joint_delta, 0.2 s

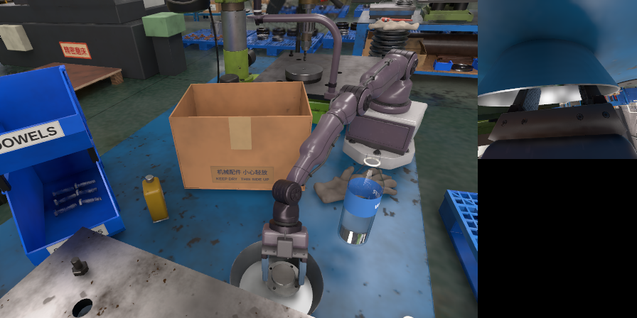R joints 6 88 5 29 20 40 -49, 659 -6 33, 44 25 -86, -49 87 0, 66. Camera 976 161 591, -62 -53 -57, -62 78 -6

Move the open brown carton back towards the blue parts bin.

R501492500510500499500500
